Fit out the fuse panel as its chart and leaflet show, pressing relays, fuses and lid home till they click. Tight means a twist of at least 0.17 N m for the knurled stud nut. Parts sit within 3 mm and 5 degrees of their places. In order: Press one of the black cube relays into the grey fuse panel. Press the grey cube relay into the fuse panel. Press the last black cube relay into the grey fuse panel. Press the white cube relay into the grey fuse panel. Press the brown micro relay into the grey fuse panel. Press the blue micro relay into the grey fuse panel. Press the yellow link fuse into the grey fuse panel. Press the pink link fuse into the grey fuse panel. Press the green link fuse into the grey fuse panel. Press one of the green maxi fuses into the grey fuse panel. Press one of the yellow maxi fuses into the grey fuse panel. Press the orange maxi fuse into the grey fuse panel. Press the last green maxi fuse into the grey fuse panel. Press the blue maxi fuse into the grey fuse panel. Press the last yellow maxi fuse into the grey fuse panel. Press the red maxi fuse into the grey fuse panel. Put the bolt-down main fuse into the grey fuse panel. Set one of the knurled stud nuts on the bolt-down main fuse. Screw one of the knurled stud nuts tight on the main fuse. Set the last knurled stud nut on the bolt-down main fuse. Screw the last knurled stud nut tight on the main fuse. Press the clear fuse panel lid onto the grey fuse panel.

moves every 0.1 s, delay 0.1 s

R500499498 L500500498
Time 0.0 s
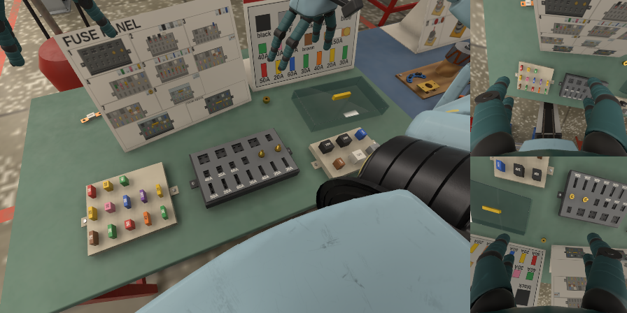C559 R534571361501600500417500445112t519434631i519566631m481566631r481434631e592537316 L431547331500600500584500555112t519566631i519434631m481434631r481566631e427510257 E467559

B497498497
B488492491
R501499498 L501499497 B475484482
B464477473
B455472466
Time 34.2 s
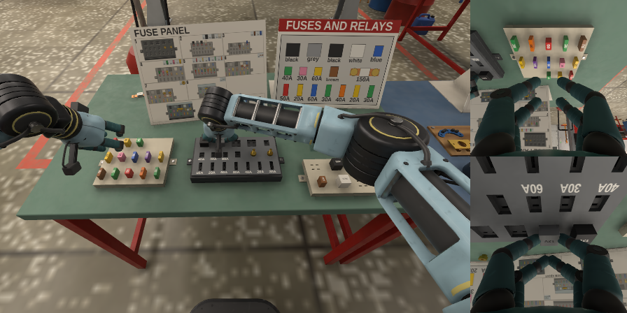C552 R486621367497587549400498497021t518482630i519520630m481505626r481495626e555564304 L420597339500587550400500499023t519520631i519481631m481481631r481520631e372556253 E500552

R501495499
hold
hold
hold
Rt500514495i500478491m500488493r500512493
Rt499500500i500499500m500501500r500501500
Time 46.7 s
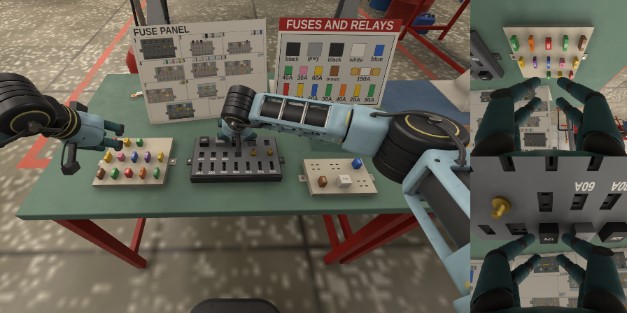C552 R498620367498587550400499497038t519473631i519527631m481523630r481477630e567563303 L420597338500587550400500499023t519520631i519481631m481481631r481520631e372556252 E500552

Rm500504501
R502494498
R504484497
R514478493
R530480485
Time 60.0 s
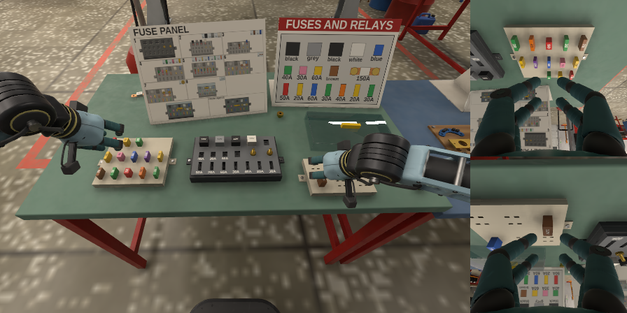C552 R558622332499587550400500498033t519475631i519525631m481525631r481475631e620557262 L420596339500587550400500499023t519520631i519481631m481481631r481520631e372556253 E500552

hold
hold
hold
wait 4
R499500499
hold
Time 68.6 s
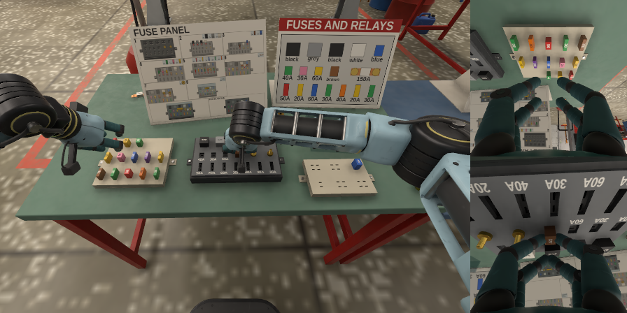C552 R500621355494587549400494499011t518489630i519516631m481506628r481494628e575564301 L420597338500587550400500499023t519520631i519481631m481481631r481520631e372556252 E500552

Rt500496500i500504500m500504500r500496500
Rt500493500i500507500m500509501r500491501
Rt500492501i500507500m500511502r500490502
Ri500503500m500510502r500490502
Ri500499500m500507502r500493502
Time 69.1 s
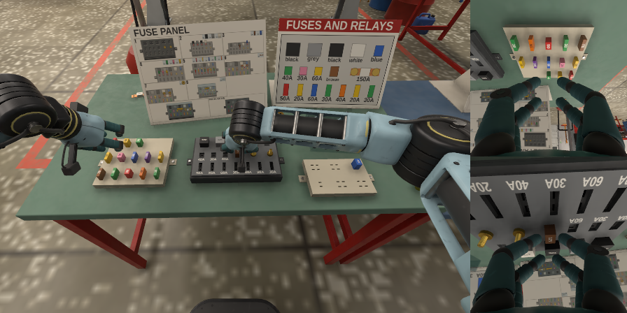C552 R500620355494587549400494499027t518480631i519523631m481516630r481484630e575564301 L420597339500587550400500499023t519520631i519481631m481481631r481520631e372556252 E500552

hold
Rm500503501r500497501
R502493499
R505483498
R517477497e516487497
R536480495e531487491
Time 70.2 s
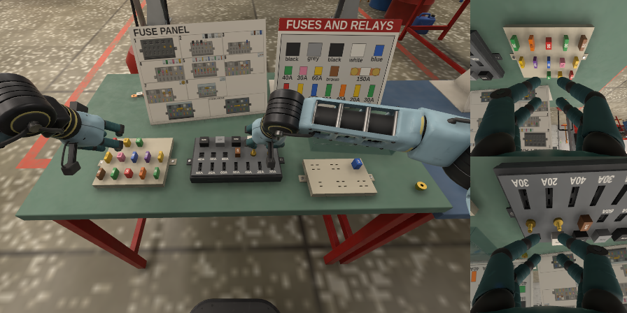C552 R525613353495586550400495499025t518479631i519521631m481521631r481479631e596559292 L420597339500587550400500499023t519520631i519481631m481481631r481520631e372556252 E500552

R574500492499500498500e547495458
R574500492499500498500e542494456
R574500492500500498500e538493454
R573500492500500498500e534493453
R573500491500500498500
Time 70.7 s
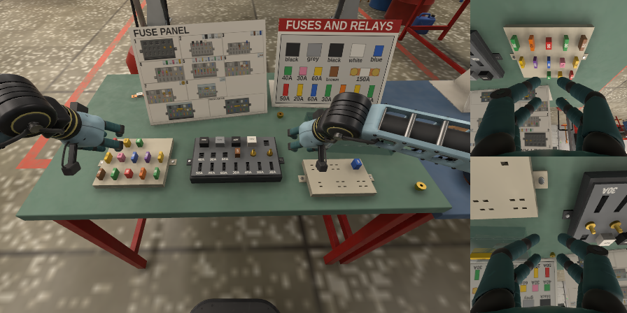C552 R554614351497587550400497498025t518479631i519521631m481521631r481479631e614557274 L420597339500587550400500499023t519520631i519481631m481481631r481520631e372556252 E500552

R573499492500500498500
R573499492500500498500
R568504492500500498500
R559513493500500498500
R544522495
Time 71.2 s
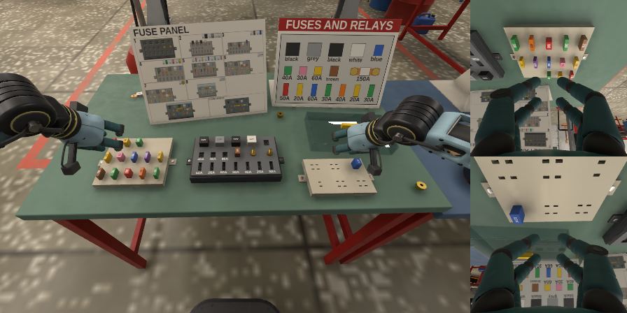C552 R581615348498587550400499498025t518479631i519521631m481521631r481479631e622555256 L420597339500587550400500499023t519520631i519481631m481481631r481520631e372556253 E500552

R526528497
R512524498
hold
hold
R499502499
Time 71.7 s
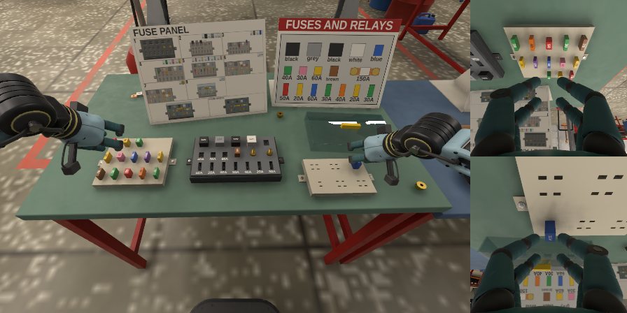C552 R588623347499587549400500498025t518479631i519521631m481521631r481479631e623556253 L420597339500587550400500499023t519520631i519481631m481481631r481520631e372556253 E500552

hold
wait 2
R500499499
hold
R499498499
hold
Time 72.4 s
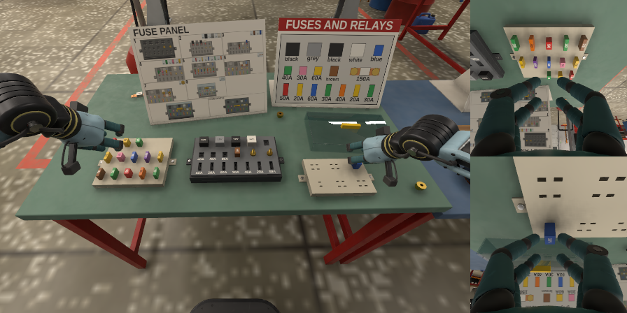C552 R588623347499587549400500498025t518479631i519521631m481521631r481479631e623557254 L420597339500587550400500499023t519520631i519481631m481481631r481520631e372556253 E500552

hold
hold
hold
Rt500505500i500495500m500495500r500505500
hold
Ri500495500m500495500r500505500
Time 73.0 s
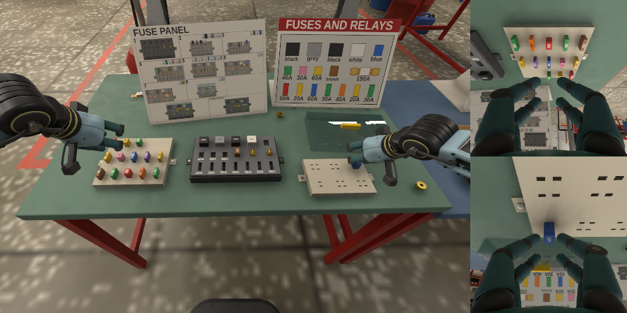C552 R588623347499587549400500498019t518483631i519518631m481518631r481482631e623556254 L420597339500587550400500499023t519520631i519481631m481481631r481520631e372556253 E500552

Rt500505500i500495500m500495500r500505500
Rt500505500i500495500m500495500r500505500
Rt501505500i500495500m500495500r500505500
Rt501505498i500491496m500492497r500508497
Rt500515492i500474487m500477488r500523488
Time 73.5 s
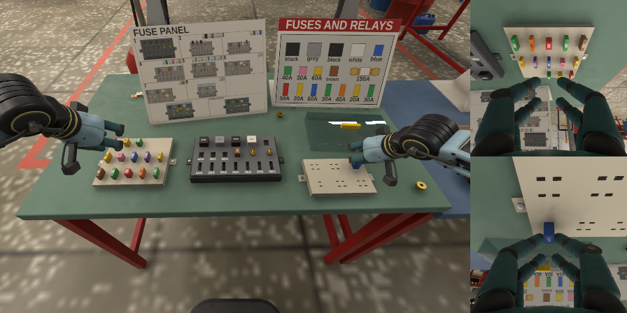C552 R588623347499587549400500498012t519487632i519515632m481511631r481489631e623556254 L420597339500587550400500499023t519520631i519481631m481481631r481520631e372556253 E500552

Rt500524485i500462474m500467476r500533476
Rm500472479r500528479
R500493499t500525485i500461472m500471477r500529477
R500483499i500460471m500470477r500530477
R496469500i500460470
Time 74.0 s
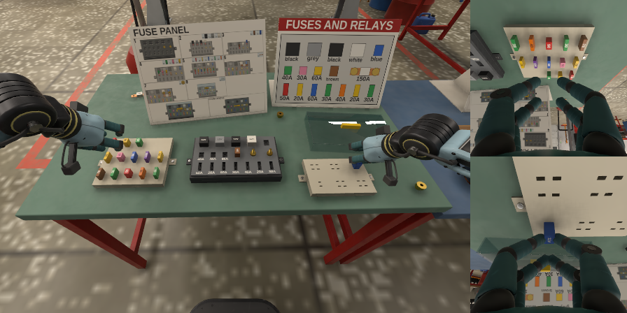C552 R588621347499587549400500498008t519489630i519514631m481505628r481495628e623556253 L420597339500587550400500499023t519520631i519481631m481481631r481520631e372556253 E500552

R490458502
R476460506m500470476
R459472512e491496530
R445486516e484497544
R437495519
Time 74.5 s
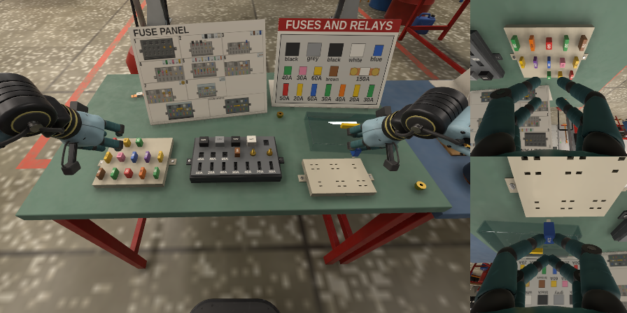C552 R577609351499587550400500498008t519489630i519513631m481505628r481495628e621555260 L420597339499587550400500499023t519520631i519481631m481481631r481520631e372556253 E500552

R434499519500500501500
R433499519
R432499519
R433499519
R432499519e455501548
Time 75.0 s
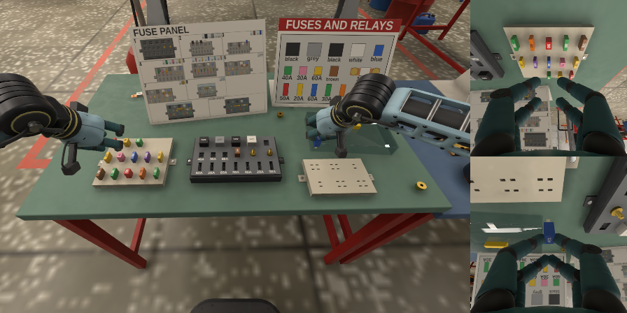C552 R551609359499587549400500498008t519489630i519513631m481505628r481495628e609556281 L420597339499587550400500499023t519520631i519481631m481481631r481520631e372556253 E500552

R433499520e451500545
R435501519500500501500e450500540
R440505517
R453511513
R470517507501500501500
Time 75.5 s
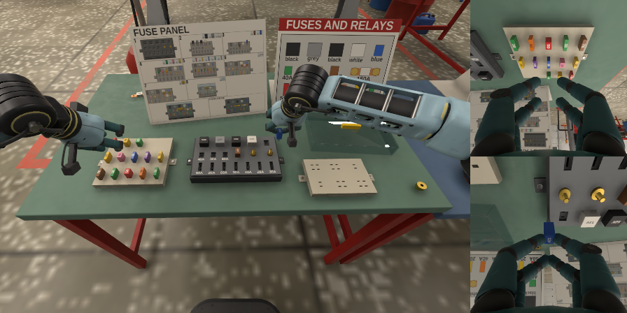C552 R526610366498587548400499498008t519489630i519513631m481505628r481495628e590556296 L420597338499587550400500499023t519520631i519481631m481481631r481520631e372556252 E500552

R486518503
R497513500
hold
hold
hold
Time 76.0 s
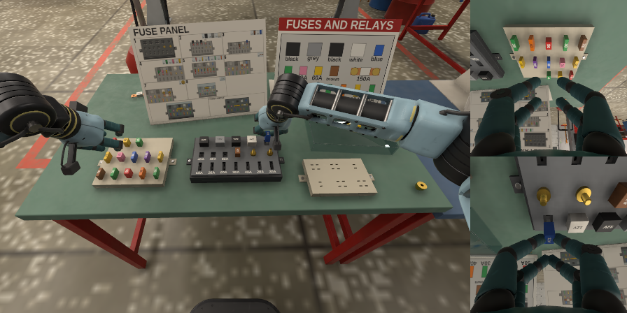C552 R522615367498587549400498498008t519489630i519513631m481505628r481495628e587558297 L420597338500587550400500499023t519520631i519481631m481481631r481520631e372556252 E500552

hold
hold
Rt500524486i501460469
R502500499
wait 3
R501501498
R501503498501500500500
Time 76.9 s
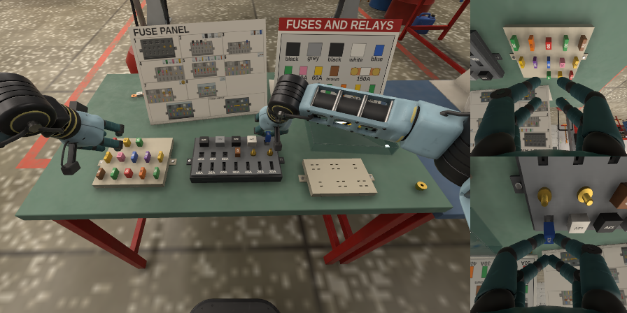C552 R523615367498587549400498498008t519489630i519513631m481505628r481495628e587559297 L420597339500587550400500499023t519520631i519481631m481481631r481520631e372556252 E500552

R501505498
R501507499
R501508499
R501509499i501460469
R500507499i501460469
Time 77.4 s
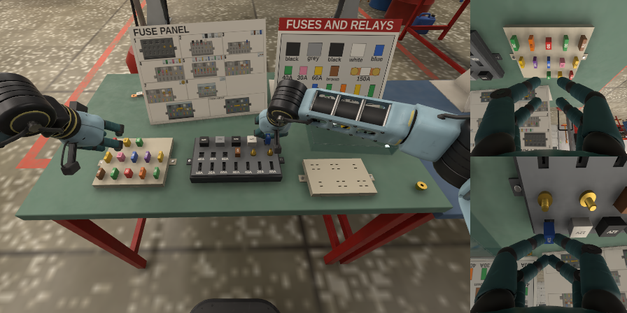C552 R523618367498587550400498498008t518489629i519513631m481505628r481495628e587560297 L420597339500587550400500499023t519520631i519481631m481481631r481520631e372556252 E500552

Ri501460469
Ri501460469
Ri501460469
Ri501460469
Ri501460469
R502501500500500501500i501460469
R502496500500501502500i501460469
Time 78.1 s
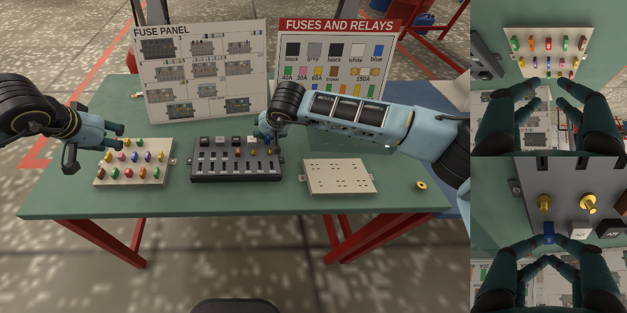C552 R523618368498587550400498498008t518489629i519513631m481505628r481495628e587560298 L420597339500587550400500499023t519520631i519481631m481481631r481520631e372556253 E500552

R502494500499501503500t500524487i501460469
R501494500i501460469
R501495499500501501500i501460469
Ri501460469
Ri501460469
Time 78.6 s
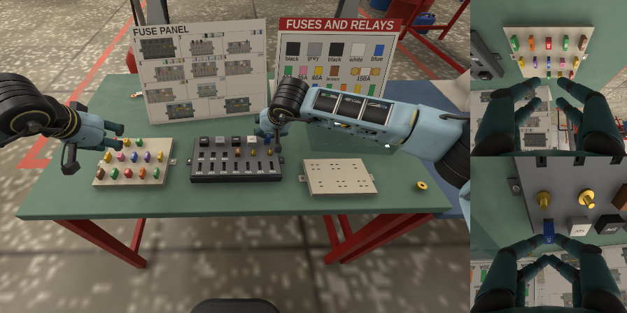C552 R523616367496587549400496499008t518488629i519513631m481505628r481495628e588560297 L420597338500587550400500499023t519520631i519481631m481481631r481520631e372556252 E500552

Ri501460469
Ri501460469
Ri501460469
Ri501460469
R501501499501499501500i502460469
R501502499i502460469
Ri502460469
R501502499i502460469
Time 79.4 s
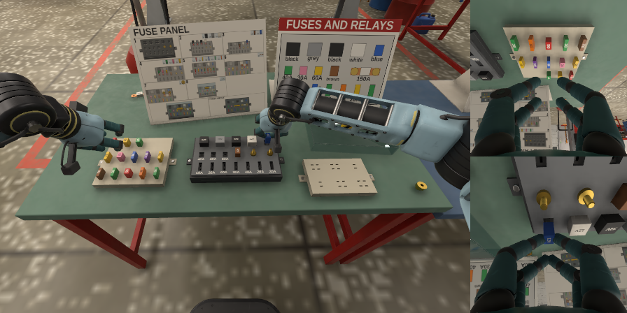C552 R523617367496587550400496499008t518488629i519513631m481505628r481495628e588560296 L420597339500587550400500499023t519520631i519481631m481481631r481520631e372556252 E500552

R501504499i502460469
R501507499i502460469
R500506498i502460469
Ri502460468
Ri502460468
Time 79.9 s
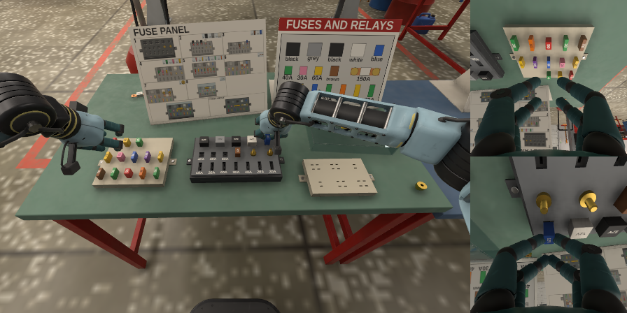C552 R523618367496586550400495499008t518488629i519513631m481505628r481495628e588561297 L420597339500587550400500499023t519520631i519481631m481481631r481520631e372556252 E500552

R501502499i502460468
Ri502460469
Ri502460468
R501503500i502460468
R501506500i502460468
R501509500i502460468
R501510499i502460468
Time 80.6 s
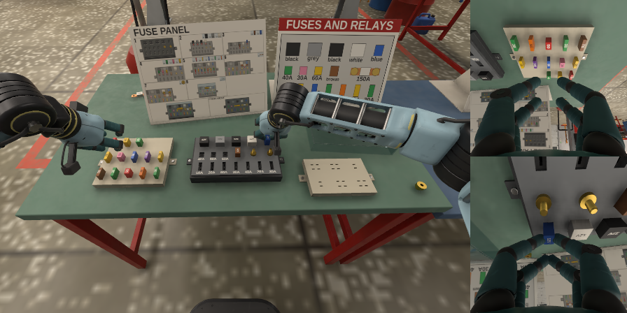C552 R523619368495586550400495499008t518488629i519513630m481505628r481495628e588561297 L420597339500587550400500499023t519520631i519481631m481481631r481520631e372556253 E500552

R501512499i502460468
R502513500i502460468
R502512500i502460468
Ri502460468
R501506499t501526485i500461472
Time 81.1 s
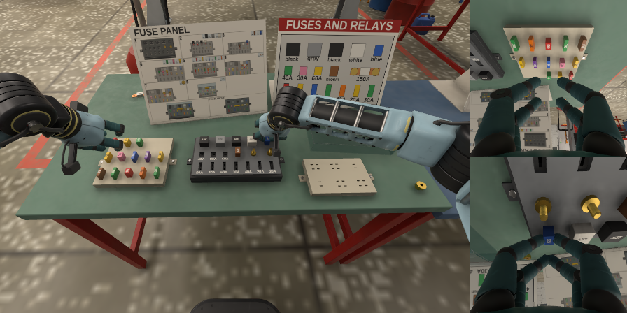C552 R523621368495586550400495499008t518488629i519513630m481505628r481495628e588562297 L420597339500587550400500499023t519520631i519481631m481481631r481520631e372556253 E500552

R501502499
R501499499
R501497499
R501496499
hold
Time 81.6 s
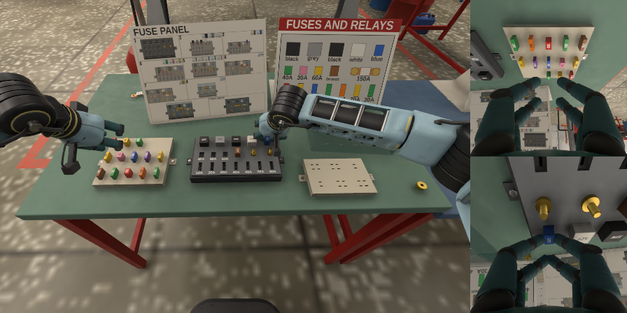C552 R523620367496587550400496499008t518489629i519513630m481505628r481495628e588562296 L420597339500587550400500499023t519520631i519481631m481481631r481520631e372556252 E500552

hold
hold
Rt500514494i500477489m500483490r500517490 L498504506
Rt499500500i500500499m500501500r500501500 L494509516
Rt500498500i500502500m500502500r500498500 L490516529
R501496499t500496500i500504500m500504500r500496500 L486520538
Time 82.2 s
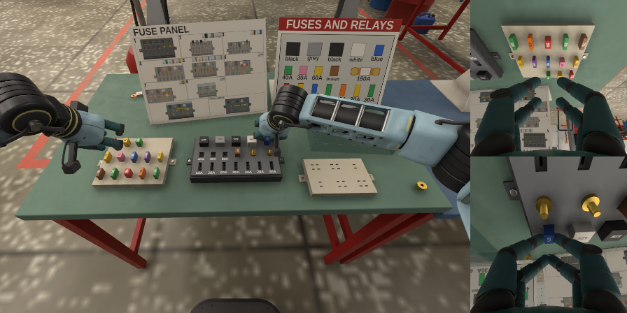C552 R523620367496586550400496499012t518487630i519515631m481507628r481494628e588562296 L419598341500587550400500499023t519520631i519481631m481481631r481520631e373557255 E500552

R501487498e500492501 L484524545
R504477496e505486499 L482527549
R516471488m500506501r500494501 L482528551501499501500
R531472479t500498501m500507502r500492502 L482530550
R546477470500500499500i500501500m500507502r500492502 L487534539
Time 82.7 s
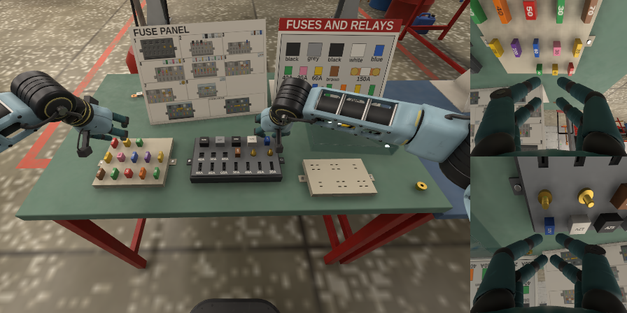C552 R525613366496586550400495499018t518484630i519518631m481511628r481489629e593557294 L413608360500587549400500499023t519520631i519481631m481481631r481520631e378564266 E500552

R556484465t500498501m500506502r500494502 L491538526
R560488462499500498500 L496535512
R561491460499500498500t500499500 L498530504
R561491460499500498500 L499519501501500501500
R560492460499500498500
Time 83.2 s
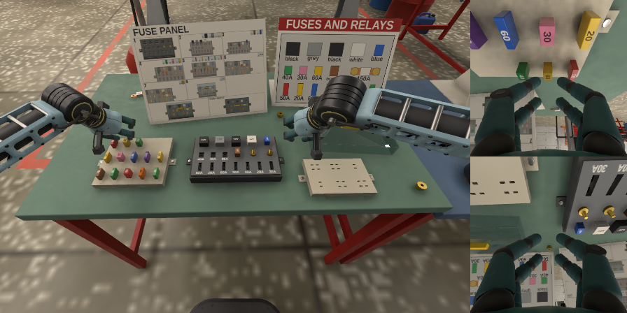C552 R546607352497586551400497499021t518482631i519519631m481518631r481482631e612555276 L409622369499587550400500499023t519520631i519481631m481481631r481520631e381569270 E500552

R560492461499500498500r500499500
R557492462499500498500
R550493467499500498500
R540495473499500498500
R526497482
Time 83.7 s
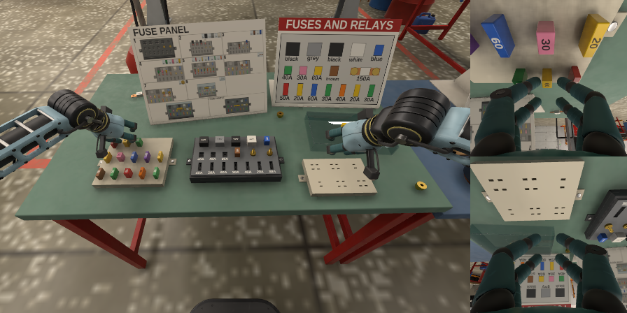C552 R568603339498586551400499498021t518481631i519519631m481518631r481481631e623554253 L409623369499587550400499499023t519520631i519481631m481481631r481520631e381569271 E500552

hold
hold
hold
hold
hold
